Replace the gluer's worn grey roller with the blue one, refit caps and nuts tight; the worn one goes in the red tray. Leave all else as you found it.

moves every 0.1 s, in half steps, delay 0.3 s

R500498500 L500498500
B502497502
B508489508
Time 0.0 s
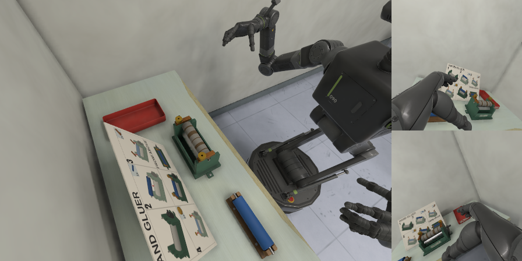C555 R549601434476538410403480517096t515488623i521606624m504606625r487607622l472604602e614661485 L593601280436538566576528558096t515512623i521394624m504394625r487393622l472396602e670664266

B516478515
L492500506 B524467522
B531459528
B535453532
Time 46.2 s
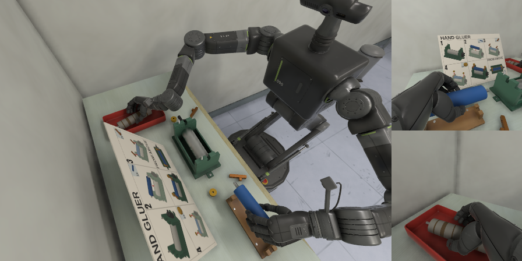C555 R433659383443577473435478573053t515511624i521579625m504580625r488579622l471580610e503612450 L548639280455577545585522548032t515479624i520431625m503433625r487437621l473437609e663635283

R537444514540456499500 L453472577494500513500
R554464516540456499500 L451474577493500515500
R567482514540456499500l500501500 L451482577493500515500
R573488514543456497500 L453490577494502513500t502464487i500522493m501512496
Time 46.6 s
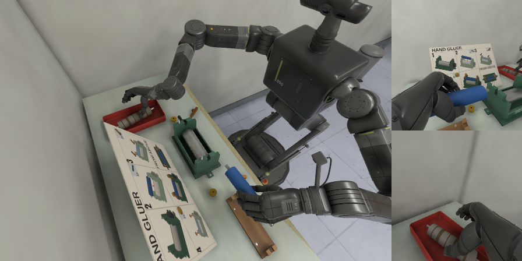C555 R437646385448583478422466553083t515498624i521596626m504596626r488596622l472596607e502604456 L540631292449575542583531546032t515479624i520431625m503433625r487437621l473437609e657637282

R577492515543456497500 L453496579494502513500
R579492516541458497500 L455496580494500513500
R579494516541458497500 L455496580494500513500
R578494513540456499500 L455496580494500513500
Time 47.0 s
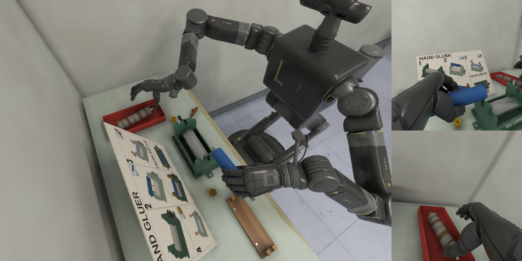C555 R450643388454588488411456515084t515497624i521596626m504596625r488596622l472596606e504597466 L529629306443572539580540544032t515479624i521431625m503433625r487437621l473437609e645644283

R578494513540456499500 L455498580494500513500
R580494514543456497500 L455500580494500513500
R580492514543456497500 L455500580494500513500
R580494514543456497500e514468515 L456500576494500513500
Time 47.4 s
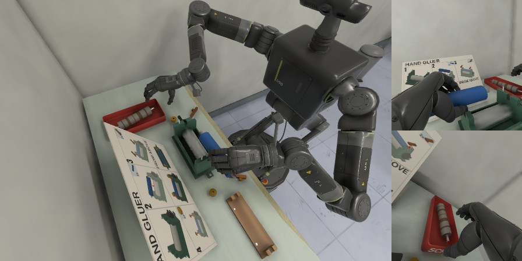C555 R465642391457590500412458476084t515497624i521596626m504596625r488596622l472596607e506592474 L520628322437568536576549542032t514479624i521431625m503433625r487437621l473437609e630653289

R580494514541456497500e515466513 L459508566495502509500
R582494514541456497500e515464507 L465518556498500506500
R582496514543456497500 L474526540499500502500
R580494512540458499500 L485524527499500502500
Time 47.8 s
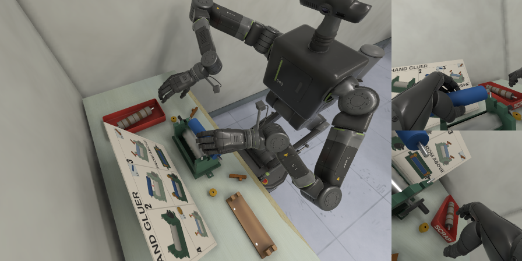C555 R481642394456589514425471441084t515497624i521596626m504596625r488596622l472596607e509587478 L510629337431564533572557540032t514479624i521431625m503433625r487437621l473437609e617661299

R566496509534466499500 L494520511
R548496508526474498500 L499514504
R526496504515486499500
hold
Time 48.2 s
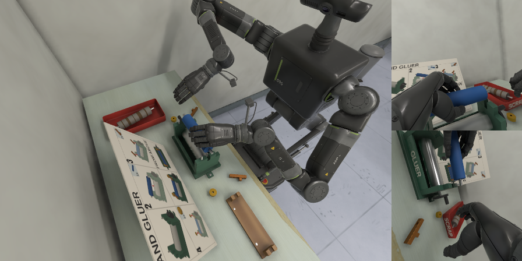C555 R496641397451584524446492416084t515497624i521596626m504596625r488596622l472596607e511580479 L505634344430564533571558539032t514479624i521431625m504433625r487437621l473437609e611665306

hold
L504496499
hold
hold
hold
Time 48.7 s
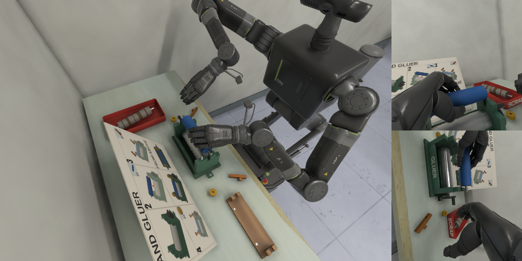C555 R500641398449582527453500412084t515497624i521596626m504596625r488596622l472596607e512577478 L504636344430563533571558539032t514479624i521431625m504433625r487437621l473437609e612667307

R505496497 L504498499
hold
Lt503464487l499501500
L503496499
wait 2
L501498498504506501500
